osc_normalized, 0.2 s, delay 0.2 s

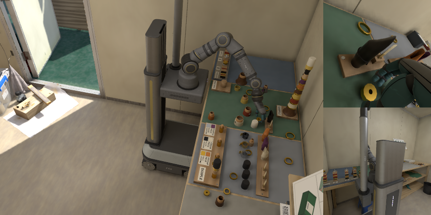R 532 -191 23, 0 0 -100, 50 -87 0, 38, tips 12 14 104, 20 65 105, 6 65 105. Base. Camera 268 -1530 1318, -18 69 -70, 97 25 1

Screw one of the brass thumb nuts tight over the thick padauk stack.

[0.000, 0.000, 0.000, 0.000, 0.000, 0.000, 0.05, 0.000, 0.000, 0.000, 0.000, 0.000, 0.000, 0.000, 0.000, 0.000, 0.000, 0.000, 0.000]
